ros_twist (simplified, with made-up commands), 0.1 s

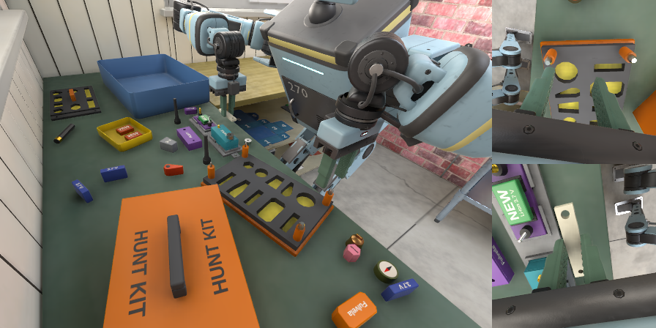R 354 -130 66, 0 0 -100, -100 0 0, 17. L 385 324 136, 0 0 -100, 100 0 0, 45. Base. Camera 726 498 419, -47 -63 -62, -83 55 7

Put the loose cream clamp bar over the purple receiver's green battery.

right_twist: {linear: {x: 0.143, y: -0.126, z: 0.043}, angular: {x: 0.00, y: 0.00, z: 0.00}}
right_gripper: {position: 0.000}
left_twist: {linear: {x: 0.000, y: 0.000, z: 0.000}, angular: {x: 0.00, y: 0.00, z: 0.00}}
left_gripper: {position: 0.045}
cmd_vel: {linear: {x: 0.000, y: 0.000}, angular: {z: 0.00}}
